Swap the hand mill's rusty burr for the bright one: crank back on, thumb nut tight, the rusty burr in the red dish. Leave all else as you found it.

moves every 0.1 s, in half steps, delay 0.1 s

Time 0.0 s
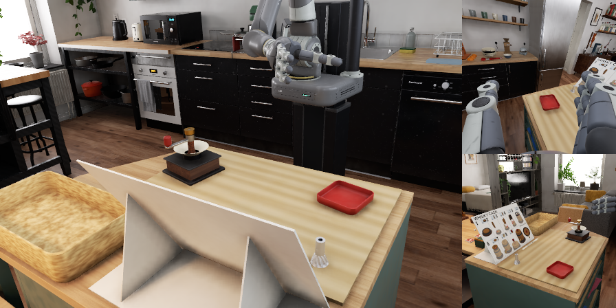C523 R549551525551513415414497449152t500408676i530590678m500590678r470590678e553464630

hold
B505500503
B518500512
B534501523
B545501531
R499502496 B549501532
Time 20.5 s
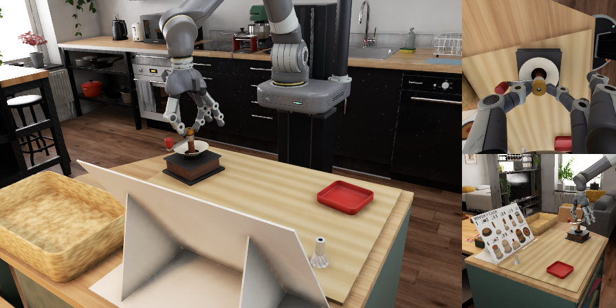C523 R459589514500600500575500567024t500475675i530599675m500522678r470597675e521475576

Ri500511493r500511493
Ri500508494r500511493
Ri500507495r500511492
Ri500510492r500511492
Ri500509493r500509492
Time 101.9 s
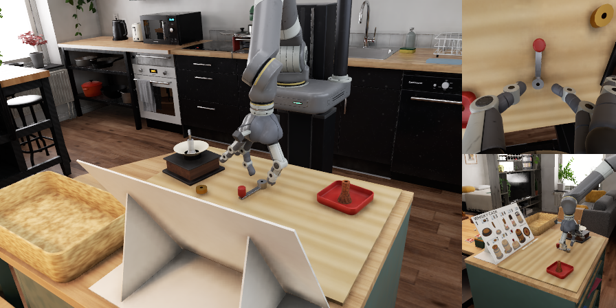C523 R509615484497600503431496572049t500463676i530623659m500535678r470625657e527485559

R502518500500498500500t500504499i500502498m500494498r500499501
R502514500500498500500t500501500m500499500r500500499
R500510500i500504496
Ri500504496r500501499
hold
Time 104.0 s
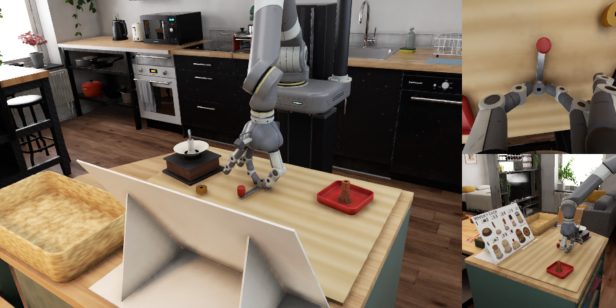C523 R510619484497600503429496570020t500477675i530608670m500520678r470610669e526487556

R503472504488500511500i500496502r500492505
R501462504486500513500t500512496i500499500
R491442508492500510500
R477422515i500498501m500482493r500499500
R458420523i500496502
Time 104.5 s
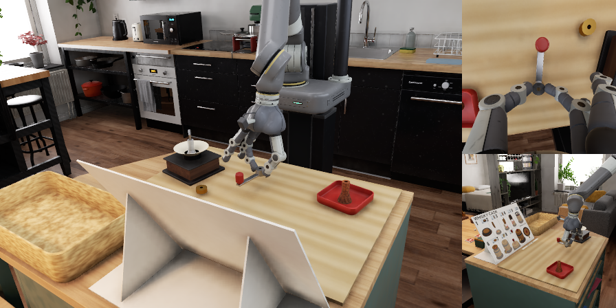C523 R509610485488599493429496570021t500476676i530604672m500520678r470599675e532479565

R443428532t500515494m500478491
R436440537t500518493i500497501m500474489r500498500
R431448541t500520492i500497501m500470487r500497501
R425456542t500522491i500497501m500466484r500497501
R423460544t500524489i500496502m500463481r500498501
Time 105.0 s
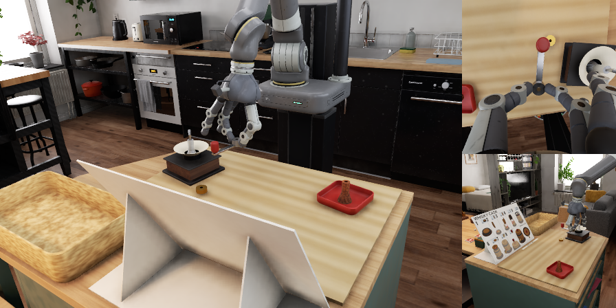C523 R492590495488599493429496570020t500476675i530598675m500520678r470597675e531472579

R423464544t500526489m500462480r500498501
R424466546
R422470547t500525489
R421474545500502500500
R428486539
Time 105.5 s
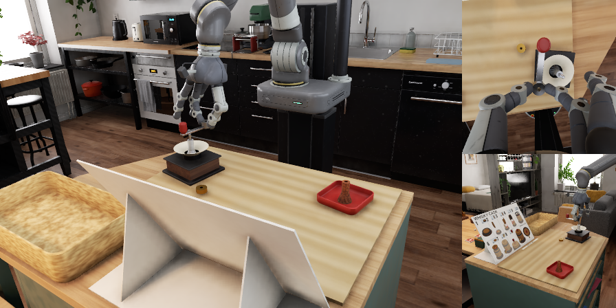C523 R470581508488599493429496571020t500477675i530595676m500520678r470595676e527469587

R442500534
R464516522
R482524510t500520492i500498500m500468485r500498501
R493518504t500515494i500496501m500476490r500495502
R498506502t500511496m500482493r500496501
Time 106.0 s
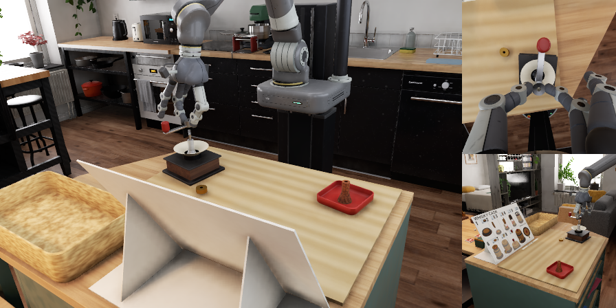C523 R459582514488599493430496571020t500477675i530594677m500520678r470595676e523470587

Ri500500501r500499500
Ri500502500r500502499
hold
R500502498498496502500
R500502498497494505500
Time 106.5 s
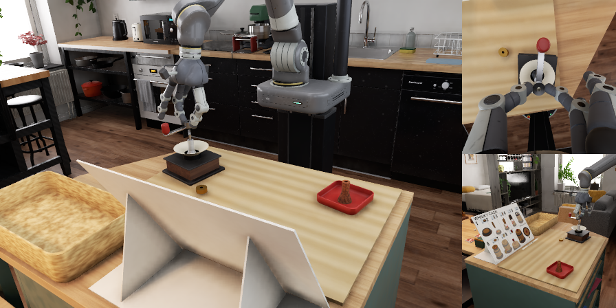C523 R459583514488599494430496571021t500476675i530593677m500521678r470592677e523470587

R500502500496496503500
R500504500498498500500
R500508500i500501499r500502499
R500510500
R500510500
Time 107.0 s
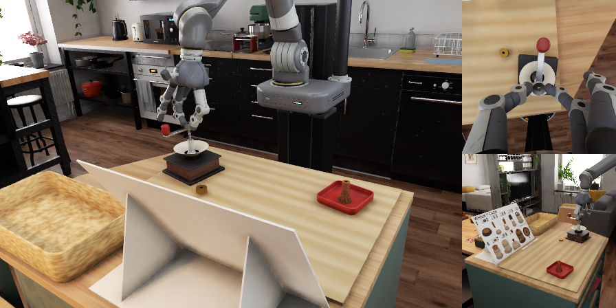C523 R459585514486599491427496569021t500476675i530594677m500521678r470593676e523470588

R500510500
R500510500
R500510500
R500510500
R500508500
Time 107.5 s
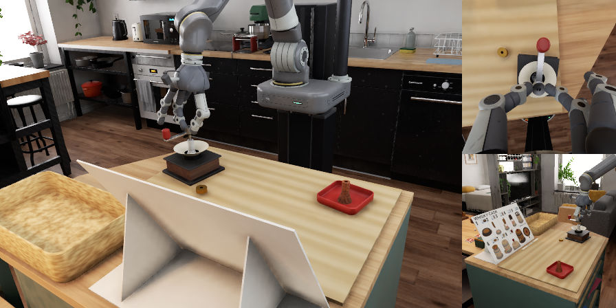C523 R459588514486599491427496569021t500476675i530594676m500521678r470594676e523471586

R500508500
R500510502
R500510500
R500510500
R500510500
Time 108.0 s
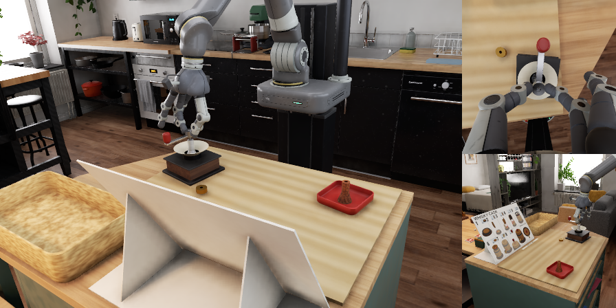C523 R459591514486599491428496569021t500476675i530594676m500521678r470594676e522471585

R500510500
R500510500
R500508500
R500504500
hold
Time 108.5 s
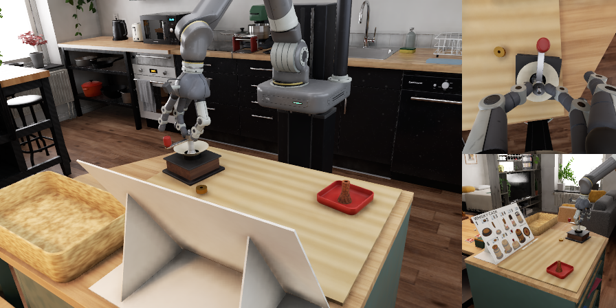C523 R459593514486599491427496569021t500476675i530594676m500521678r470594676e521472584

hold
R500500500500498500500t500506498m500490497
Rt500501500m500499500
Rt500498500m500501500
Rt500497500m500502500
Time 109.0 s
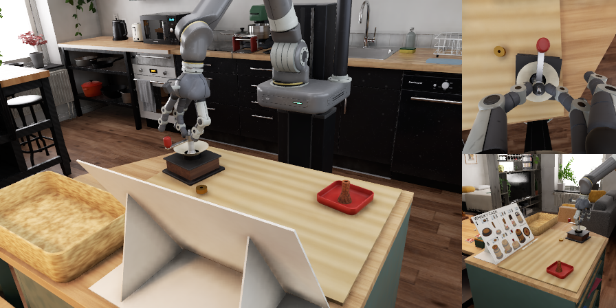C523 R459593514486599491427496568023t500476676i530594676m500522678r470594676e521472584

Rt500496500m500503500
Rt500492500i500509496m500509500r500509496
Rt500491500i500519490m500511499r500516491
Ri500520488r500517491
Ri500516489m500505500r500516490
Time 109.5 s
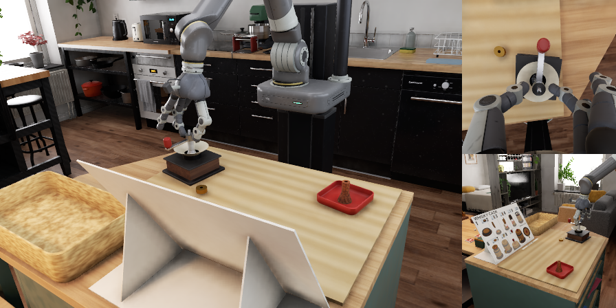C523 R459593514486599491427496568041t500467676i530607671m500531678r470605671e521472584

Ri500513490m500501500r500513491
R500488500t500495500i500510492m500504500r500512491
R500470500m500504500
R503460487500488500500i500503497r500505496
R509464463503468495500e488504500
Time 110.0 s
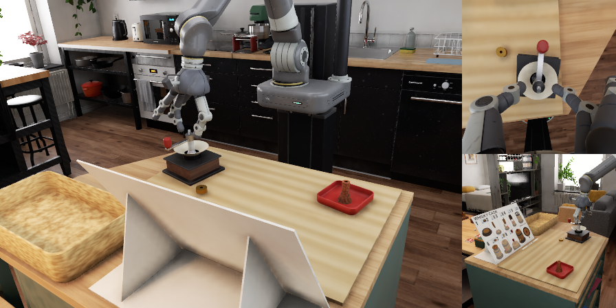C523 R459589513486599491426496567052t500462676i530623658m500537678r470624658e522471586

R511478445505454495500i500501499
R512496438507448494500
R517506435507444494500
R517510435507444494500
R516520436507446494500
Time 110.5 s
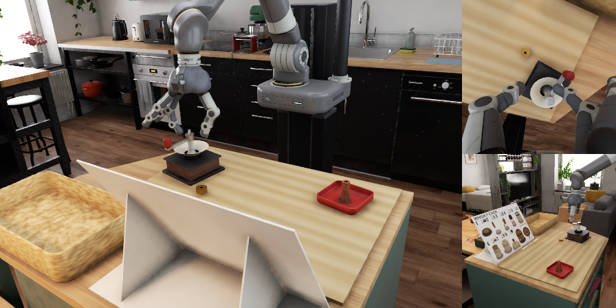C523 R463586498495600492404497526054t500461676i530625657m500538678r470625657e516475580

R516534436507446496500
R515554442508450498500
R514574448506456499500
R510584461504468499500
R508582478502482500500
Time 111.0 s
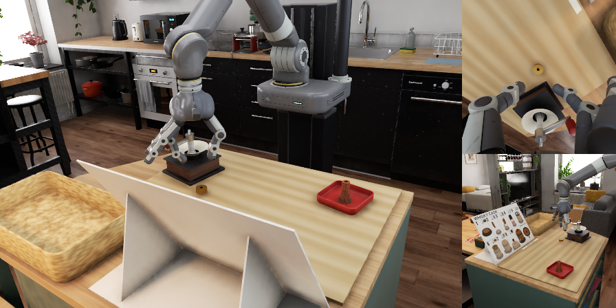C523 R467600482500600499402500480054t500460676i530625657m500538678r470625657e507488565

R502568491500492500500
R500552498498496500500
R500532500
hold
hold
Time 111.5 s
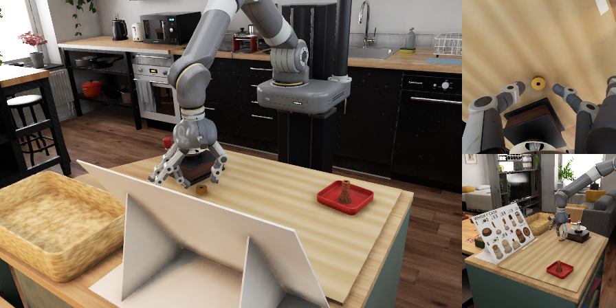C523 R467615480501600500404501473054t500460676i530624657m500538678r470625657e503496558

hold
R500500500m500499500
R500506500t500505500m500495500
R500514500
R500518500
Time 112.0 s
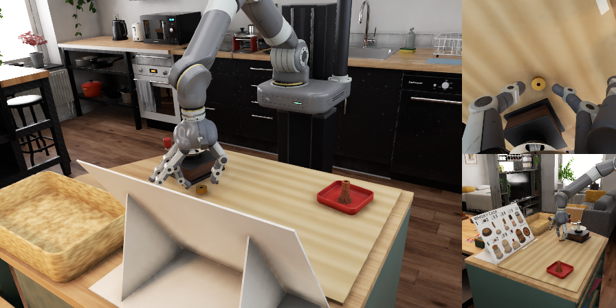C523 R468616480500600500404500473050t500462676i530624657m500535678r470625657e503496558

R500518500t500506499i500498502m500491498r500499501
R500514502t500501500i500501500m500499500r500500499
R500510500t500507499i500497502m500490498r500498501
Rt500499500i500500499m500503501r500501499
R500502500i500501499r500505496
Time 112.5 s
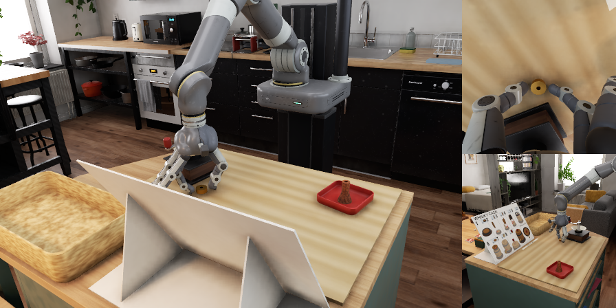C523 R468620480500600500404500473036t500468675i530622659m500527677r470620661e502498556

Rt500497501r500505496
Ri500505496r500503497
Rt500503500m500496500
Rt500511500m500489500
R500500500500498502500t500503499m500496499
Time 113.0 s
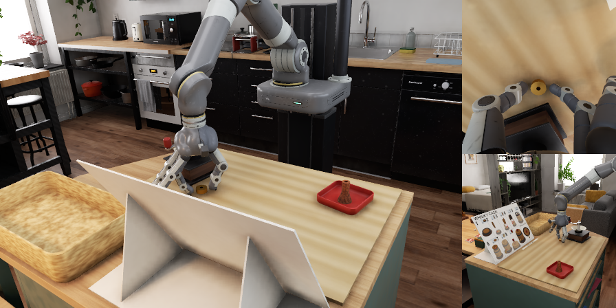C523 R468620480500600500404500473040t500467676i530624658m500530678r470622660e502498556

Rt500502500m500499500
Rt500501500m500499500
Rt500506499i500498502m500491498r500502498
Rt500510497i500494505m500484495r500498502
Rt500501500i500500499m500499500r500504496
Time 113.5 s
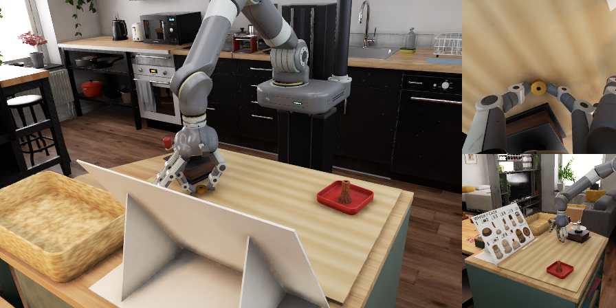C523 R467620480500600500404499472028t500472675i530624658m500524677r470620661e503498556

Rt500504499i500500499m500494499r500503497
Rt500508498i500495504m500488496r500499501
Rt500511496i500492506m500484494r500492506
R500494502t500512496m500483494r500492506
R499474504500496500500i500492506r500492506e497488515
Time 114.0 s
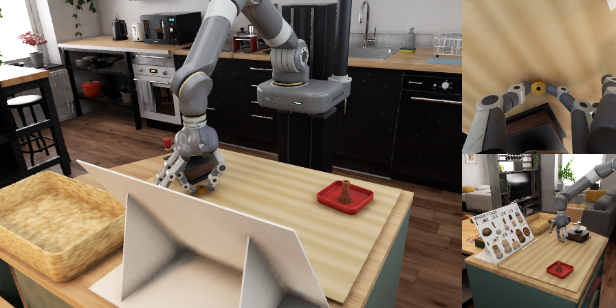C523 R467620480500600500404499472027t500473675i530618662m500523677r470620661e503498556

R496450509500490500500t500511497i500492505r500492505
R491432526500476500500i500492505r500492505
R490424541500460500500i500492505r500492505
R488428549500450500500i500492505r500492505
R488436549502448500500i500492504r500492505
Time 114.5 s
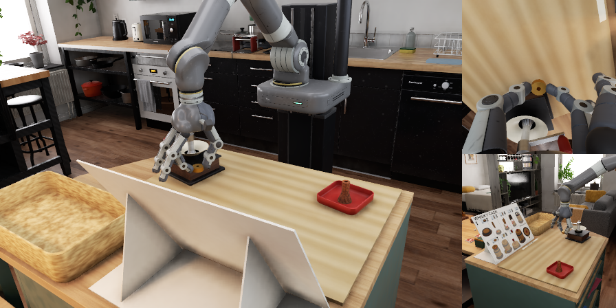C523 R466604487499600499413499451026t500474675i530605671m500523677r470606671e503490565

R486442550502448500500i500491504r500492504
R486444552502446500500
R486446554502446498500
R486450550502448498500i500498501r500497501
R486456550502448500500
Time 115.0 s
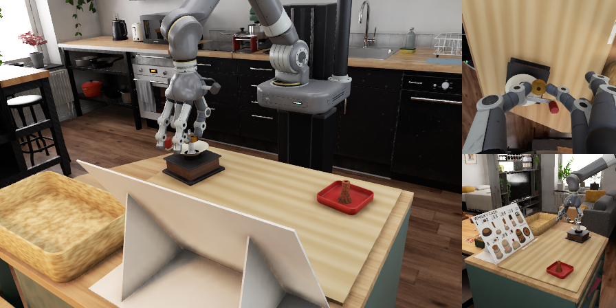C523 R462588501500600499449499414026t500474675i530596675m500523677r470597675e505480580

R487460547500450500500
R489470545502454500500
R489484537502460500500
R493508524502474500500
R497522513500488500500
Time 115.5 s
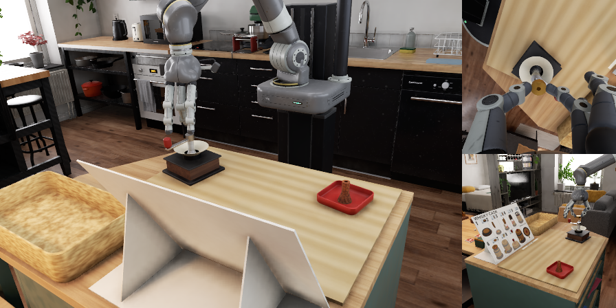C523 R459581513500600499489499401026t500474675i530595676m500523677r470595676e508475590

R499518504500494500500
hold
hold
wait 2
R500500502
R500502502
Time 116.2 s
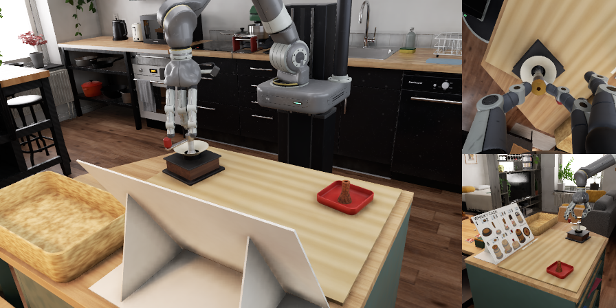C523 R459584514500600499493499400026t500474675i530595676m500523677r470595676e507475591

R500504500
R500506500
R500508500
R500508500
R500510500
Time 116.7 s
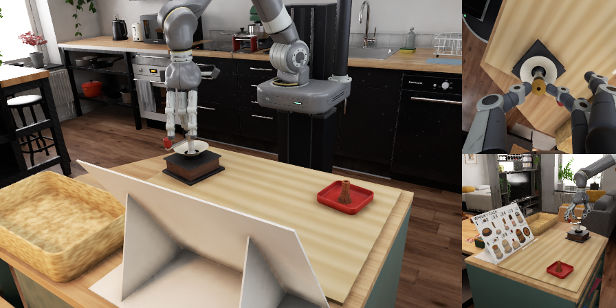C523 R459585514500600499493499400026t500474675i530595676m500523677r470595676e507475590

R500510500
R500510500
R500510502
hold
R500502500
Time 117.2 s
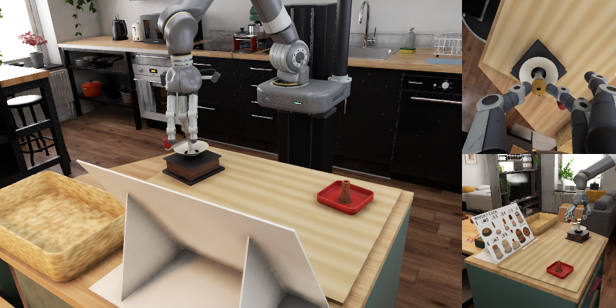C523 R459588514500600499493499400026t500474675i530595676m500523677r470595676e506476590

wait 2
Ri500504498r500507497
Ri500508496r500508496
Rr500508496
Ri500508496r500508496
Ri500507496r500507496
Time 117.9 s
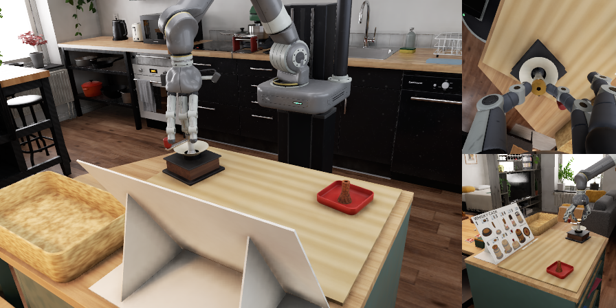C523 R459588514500600499493499400026t500474675i530601673m500523677r470602673e506476590

Ri500507496r500507495
Ri500507495r500507495
Ri500507495r500507495
hold
hold
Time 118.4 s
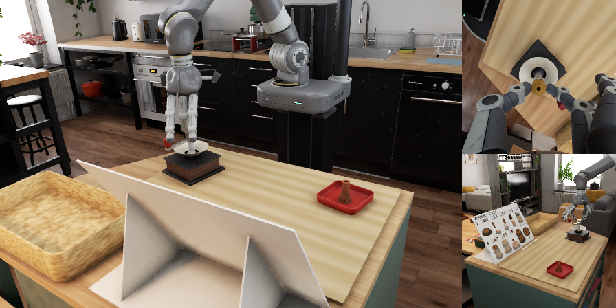C523 R459588514500600499493499400026t500474675i530611667m500523677r470612666e506476590

R498500500500526500500
R498500500500556500500
R500500500500580500500
R500500500500594500500
R500500500500600500500e509498492
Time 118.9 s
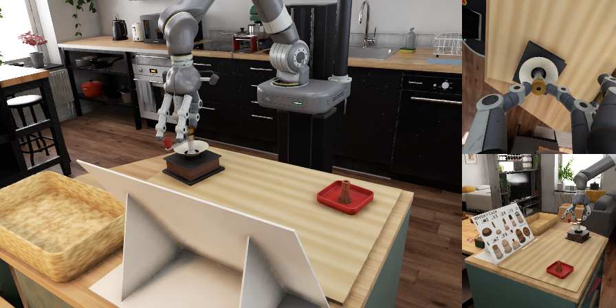C523 R459588514500600499457499410026t500474675i530613665m500523677r470615665e508475588

R500500500500600500500
R500502500500600500500
R500500500500600500500
R500500500500600500500
R500502500500600500500
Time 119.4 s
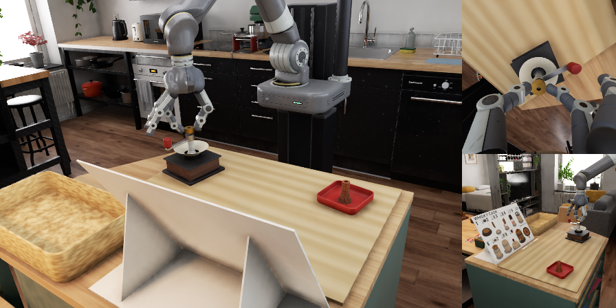C523 R459588514499600500401499484026t500474675i530613665m500523677r470615665e511475585

R500500500500602500500
R500500500500600500500
R502502500500600500500
R502500500500600500500
R500500500500600500500
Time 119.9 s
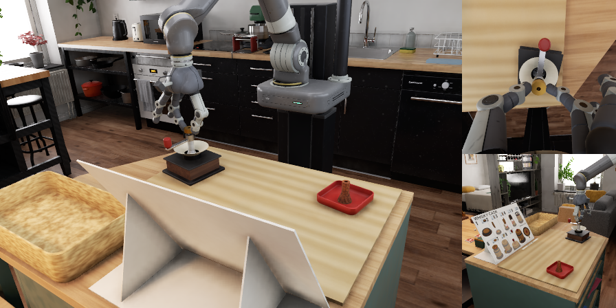C523 R458588514500600500431499572026t500474675i530613665m500523677r470615665e515475582

R500502500500602500500
R502502500500602502500
R502500500500600500500e509502492
R500500498500600500500
R500502498500598500500
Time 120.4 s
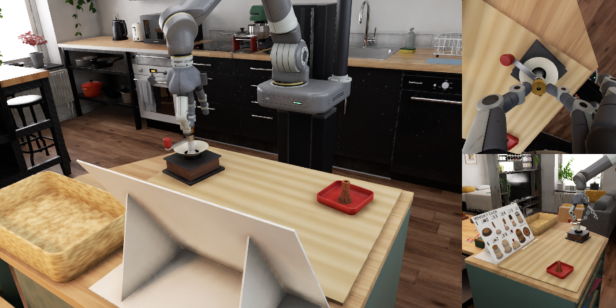C523 R459588514500600501511499599026t500474675i530613665m500523677r470615665e519475579

R500500498500584500500
R500500498500566500500
R500502498500536500500
hold
hold
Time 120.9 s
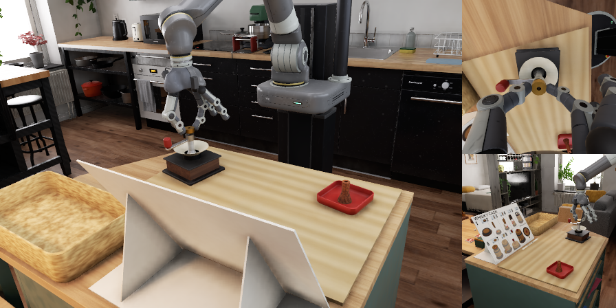C523 R459588514501600501578499562026t500474675i530613665m500523677r470615665e521476576

Rt500508498i500503498m500487496r500505496
Rt500503499i500501499m500496499r500502499
R500500498500496500500t500499500i500499500m500501500r500499501
R500502500500492500500t500498500m500502500r500497502
R500502500500484500500t500496500i500499501m500503500
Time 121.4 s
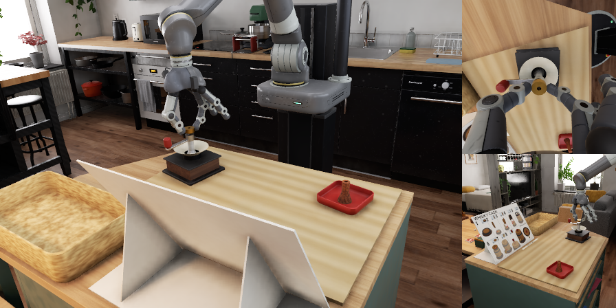C523 R459588514501600501578499563029t500473675i530613664m500525678r470616664e521476576

R500500500500474500500t500495500m500504500
R500500500500454500500t500495500i500506497m500505500r500505496
R500500500500434500500i500508495r500507495
R498500500500416500500i500508494r500507495
R500500500498402500500i500506496r500505496
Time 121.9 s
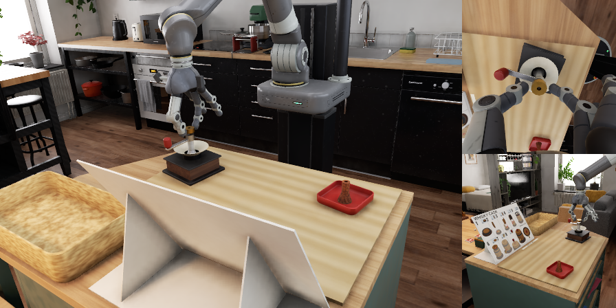C523 R459588514500600501544499590040t500467676i530619661m500530678r470619661e520475577

R500500500498398500500i500504497m500501500r500504497
R500498502500398500500t500499500
R500500502500396500500e483498518
R500500500500398500500
R500500500500398500500
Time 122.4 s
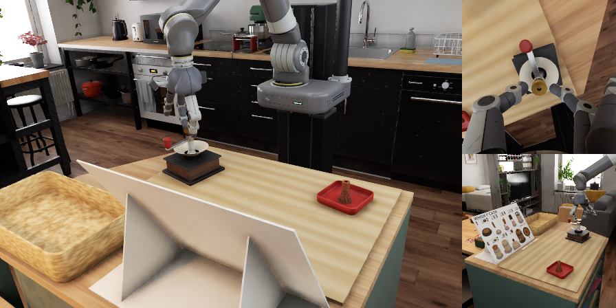C523 R459588514499600500449499586042t500466676i530624657m500531678r470625657e516475581

R500500500500396500500
R500500500500398500500
R498500502500398500500
R500500500500396500500
R500500500500396500500
